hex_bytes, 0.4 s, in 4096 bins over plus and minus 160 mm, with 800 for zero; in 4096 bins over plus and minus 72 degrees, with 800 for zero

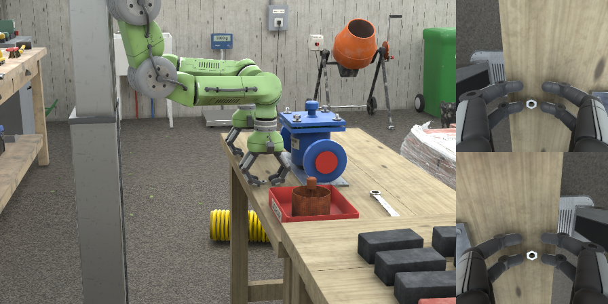R 94 510 1541, 0 100 0, -99 0 -13, 26, tips 18 -21 131, 18 21 131, -18 21 130, -18 -21 130. L 56 510 1829, 0 100 0, 99 0 14, 26, tips 18 21 130, 18 -20 130, -18 -21 130, -18 21 131. Base. Camera 1315, 0 26 96, 100 1 0

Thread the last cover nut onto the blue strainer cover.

7FA80384B800800800E2C8008578008007C380080078C8008008797FE7FA800845800800800E5A8007917F98008418018008547FF8007AA801800800800
